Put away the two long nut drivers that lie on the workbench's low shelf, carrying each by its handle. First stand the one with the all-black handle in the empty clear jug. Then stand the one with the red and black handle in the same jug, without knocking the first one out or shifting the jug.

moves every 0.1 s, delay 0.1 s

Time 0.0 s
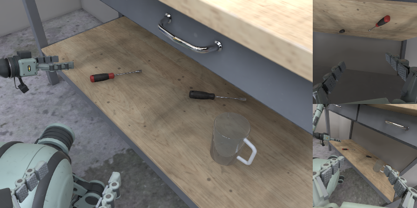C545 R468603317523527594597491479116e385635261 L418655460576530557435532570116e380571479

hold
R500502500 L500502500
R500508500e500508500 L500508500e500508500
R500516500e501517500 L500516500e501516500
R500522500e500521500 L500522500e500522500
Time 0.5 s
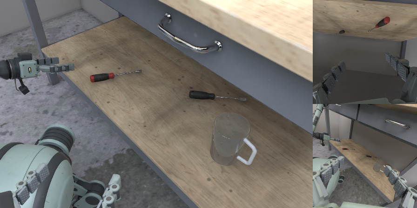C545 R468607317523527594597491479116e384639261 L418659460576530557435532570116e380575479

R500525500e497521501 L500525500e497524498
R500525500e497520501 L500525500e497523499
R500521500e500520500 L500521500e499520500
R500520500e501520500 L500519500e501519500
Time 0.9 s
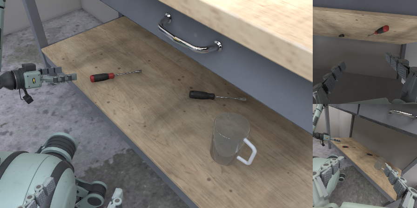C545 R468616317523527594597491479116e383646261 L418669460576529557436532570116e379583479

R500519500e501520500 L500519500e501519500
R500519500e501520500 L500519500e501520500
R500518500e501520499 L500519500e501519500
R500515500e503520498 L500515500e503517501
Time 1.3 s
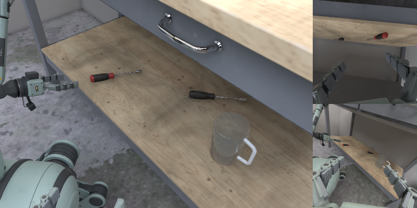C545 R468625317523527594597491479116e383655262 L418677460576530557436532570116e379592479

R500508500e504514498 L500508500e504510502
hold
hold
L500501500
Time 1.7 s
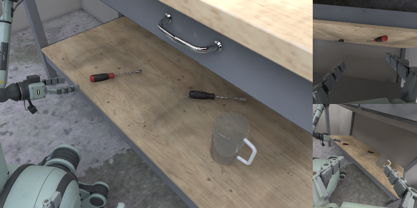C545 R468628317523527594597491479116e385661261 L418680460576530557435532570116e380597479

hold
R500501500
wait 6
L501501501
L505502504500498499500
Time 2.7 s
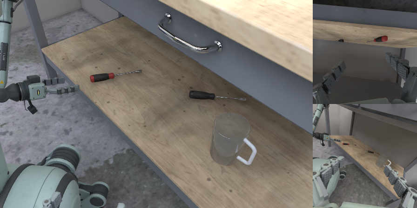C545 R468628317523527594597491479116e384661261 L419680461576530557435532570116e380597479

L512504509501495498500
L520507515501491496500
L528508522501487495500
L535508527500484494500
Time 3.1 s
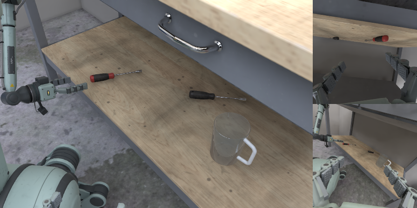C545 R468628317523527594597491479116e384661261 L427683467570524568429534561116e380601478

L540508531498481492500
L543506534495478491500
L545504535492475490500
L547502534488473488500
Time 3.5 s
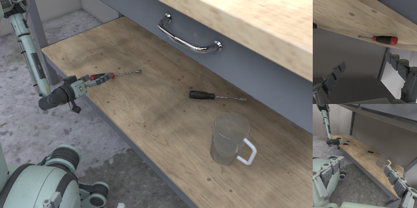C545 R468628317523527594597491479116e384661261 L444686480550520584419546537116e381608476

L548502530483472486500
L548500525478472485500
L548499518474474483500
L550497510471476481500
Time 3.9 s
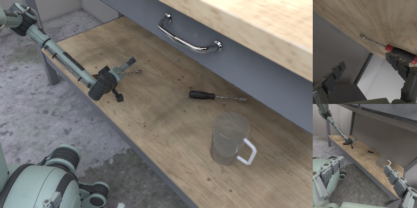C545 R468628317523527594597491479116e384661261 L465686493517538591427567486116e386621471

L552495502469479480500
L553491495468483479500
L553487489468486478500
L552481485469489478500
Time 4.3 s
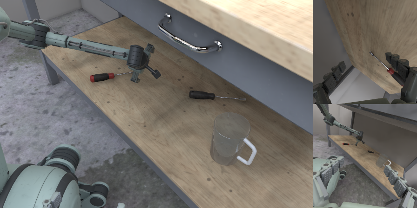C545 R468628317523527594597491479116e384661261 L488683494509573567461565435116e397631465

L548478484472492479500
L543476484475494481500
L537476486479496483500
L528478489485497487500
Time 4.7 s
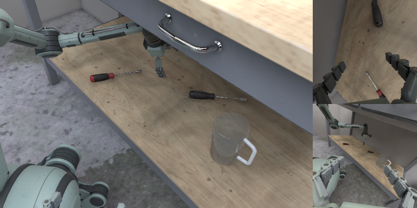C545 R468628317523527594597491479116e384661261 L511672486530590532489536407116e410637459

L519485492490498491500
L510492496494499494500
L503497499
hold
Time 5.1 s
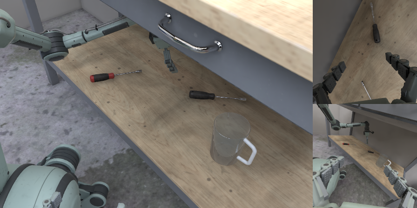C545 R468628317523527594597491479116e384661261 L516668484538590523494527404116e412638458

hold
L508509496497501497483
L517518492493502494465
L522523489491503493500
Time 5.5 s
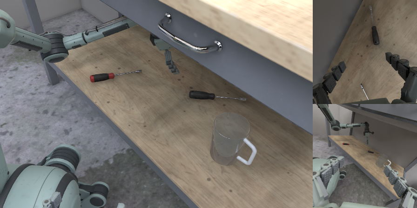C545 R468628317523527594597491479116e384661261 L520672482542589518494522403114e413639456

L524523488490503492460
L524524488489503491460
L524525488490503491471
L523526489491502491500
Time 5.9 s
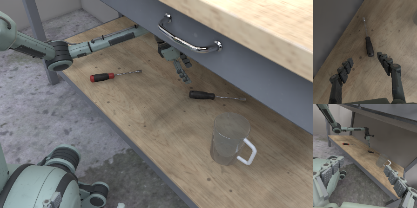C545 R468628317523527594597491479116e384661261 L530683477553585501491507401063e418643450

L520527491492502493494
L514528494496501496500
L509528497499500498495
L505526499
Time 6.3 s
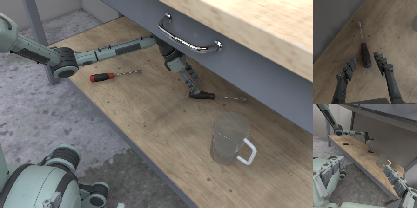C545 R468628317523527594597491479116e384661261 L537695474558581494489500401053e423645445

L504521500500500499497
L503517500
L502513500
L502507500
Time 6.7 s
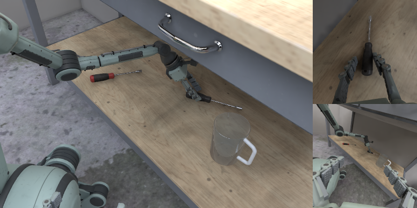C545 R468628317523527594597491479116e384661261 L538702474559580493489500401050e425646443

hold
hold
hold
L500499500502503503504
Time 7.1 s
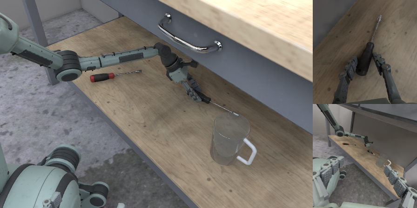C545 R468628317523527594597491479116e384661261 L539703474559580493489500401050e425646443

L500498500503507506500
L502496501503511507500
L503493501504513508500
L502487500504514508500
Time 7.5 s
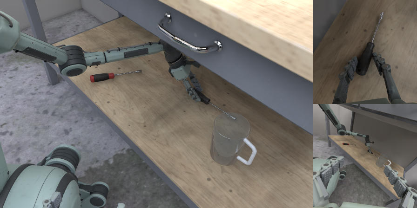C545 R468628317523527594597491479116e384661261 L539702474549586489474503404054e432641446

L500481499502515508500
L497477501502515508500
L494479502502515507500
L492491503501513507500
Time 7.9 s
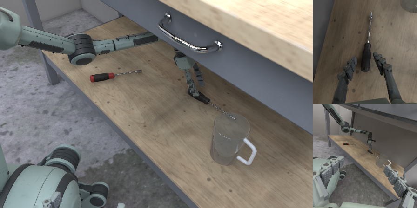C545 R468628317523527594597491479116e384661261 L538694474537591484454503411054e438634449

L493505504501511506500
L497517503501506503500
L501524500501502501500
L502523498
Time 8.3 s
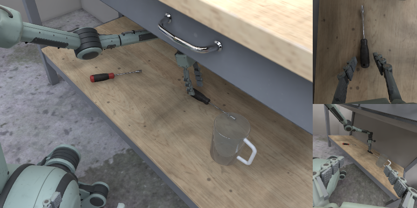C545 R468628317523527594597491479116e384661261 L536699475528594480442500418054e444629448

L502517499
L501509499
hold
L500500500
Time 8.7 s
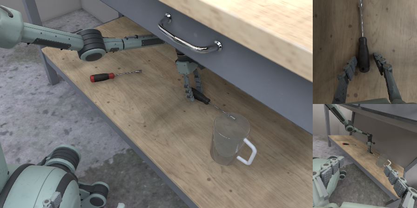C545 R468628317523527594597491479116e384661261 L537703475528594481442500418054e446629447

hold
L500500500500500500460
L501500500500500500460
L501500500500500500460
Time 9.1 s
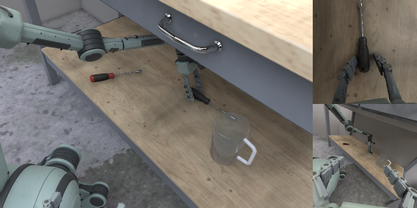C545 R468628317523527594597491479116e384661261 L537704475528594481443500418054e446629447

L500500500
L500500500500500500460
L499500500500500500463
hold
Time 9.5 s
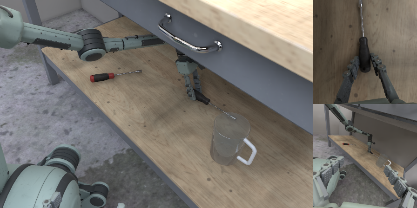C545 R468628317523527594597491479116e384661261 L537703475528594481442501418035e446629447

hold
L500500500499499500500
L500495496496497501500
L500489492493495503500
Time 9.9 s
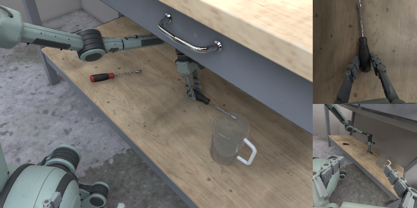C545 R468628317523527594597491479116e384661261 L537703474528594479444498417035e446629447

L500483489491493504500
L499479486488491504500
L499477484486490504500
L499477483486490505500
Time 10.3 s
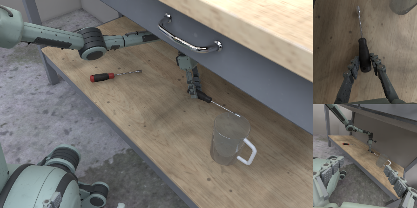C545 R468628317523527594597491479116e384661261 L537695469526591469455483413034e447628447

L499477483486490505500
L499477483486490505500
L499477483485490505500
L500477483485490506500
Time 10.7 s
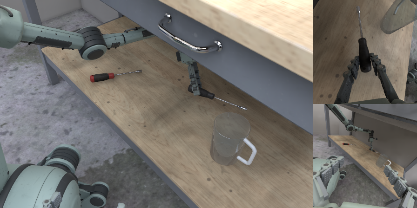C545 R468628317523527594597491479116e384661261 L536685461525585454471462412034e447628447

L500477483486490506500
L500477483486490506500
L500477484486490506500
L500477484486491506500
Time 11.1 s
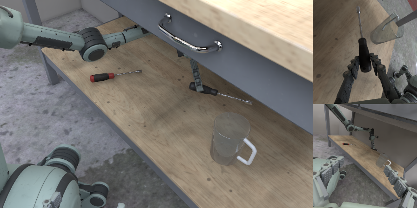C545 R468628317523527594597491479116e384661261 L536675454526576441490441420034e447628447

L500477484486491506500
L500477484485491507500
L501477484485491507500
L501477484486491507500
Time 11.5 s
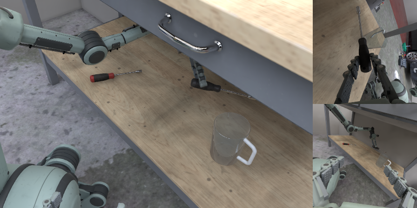C545 R468628317523527594597491479116e384661261 L536665447528565429508425434034e447630445

L500477484486492507500
L501477485485492507500
L501477485485492508500
L501477486486493508500e496504499
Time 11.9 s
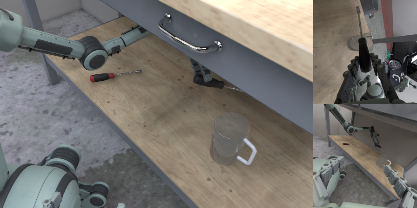C545 R468628317523527594597491479116e384661261 L537653439532550420527414457034e447633441

L501477486486493508500e492503505
L500478486485493509500e493505502
L500478486485494509500e495506498
L499479487485495509500e494505500
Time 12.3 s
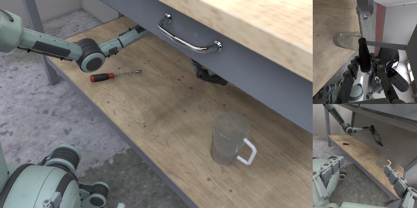C545 R468628317523527594597491479116e384661261 L537644433535539414541412477034e445635442

L499479487486495509500e495505498
L499481488486495510500
L499482488486496511500
L499483488486497511500
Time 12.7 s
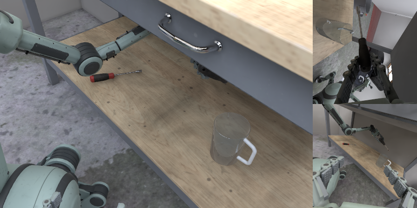C545 R468628317523527594597491479116e384661261 L537635428537525410556417500034e443637440

L498484488486497511500
L497486488486497511500
L498488489487498512500
L498490490488498512500
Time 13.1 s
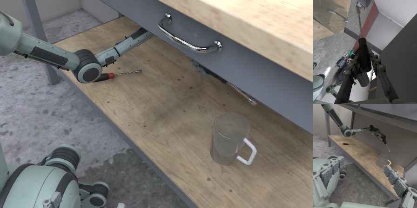C545 R468628317523527594597491479116e384661261 L536629422538513408569430519034e442641436

L498492490488498512500
L497494491489499513500
L498497492490499512500
L498498493492499510500
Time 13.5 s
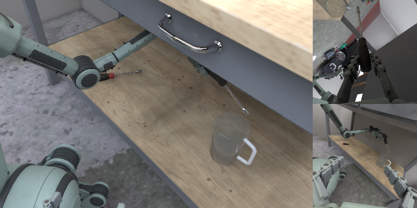C545 R468628317523527594597491479116e384661261 L535625418538503408582452532034e441645431

L499499494494499508500
L499500496495500506500
L499501498497500503500
L499500499499500501500
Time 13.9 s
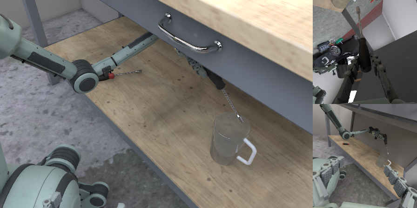C545 R468628317523527594597491479116e384661261 L534625416539500408586463536034e440646429

hold
hold
L497506505502499501500
L495514507506498503500
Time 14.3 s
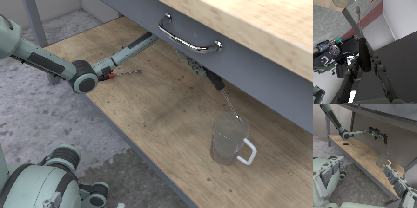C545 R468628317523527594597491479116e384661261 L534626416539501408586464536034e440646429

L501522498510497505500
L508527486513496506500
L512531481515495507500
L513532481515494507500
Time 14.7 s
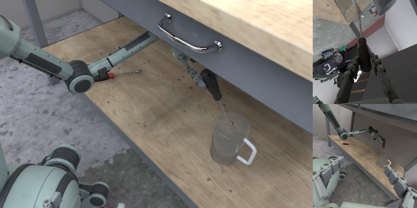C545 R468628317523527594597491479116e384661261 L536638412543523413587465534034e436648430

L513532482513495506500
L512531483512496506500
L511528484511496506500
L510524487510496505500
